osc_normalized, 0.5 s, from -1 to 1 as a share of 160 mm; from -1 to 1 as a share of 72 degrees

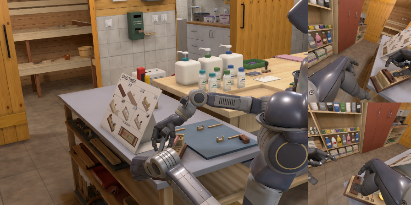R 576 -104 908, -11 51 -85, 98 21 -1, 16, tips 15 25 124, 15 68 125, 6 43 74, -10 41 66, -21 39 59. L 549 34 895, 16 -75 -64, -98 -20 0, 63, tips 15 7 124, 15 -100 125, 6 -43 74, -10 -40 66, -22 -39 59. Base. Camera -52 979 1494, 49 -82 -31, -86 -50 -5

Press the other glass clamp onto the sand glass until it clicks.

[-0.050, -0.531, 0.180, -0.084, 0.028, -0.160, -0.19, 0.000, -0.128, 0.001, 0.000, 0.125, 0.001, 0.000, 0.000, 0.000, 0.000, 0.000, 0.000, 0.000, 0.000, 0.000, 0.000, 0.000, 0.000, 0.000, 0.000, 0.000, -0.09, 0.000, -0.039, 0.003, 0.000, 0.041, 0.004, -0.003, 0.002, 0.000, 0.001, -0.001, 0.005, -0.002, -0.007, -0.001, 0.000, 0.000, 0.000]
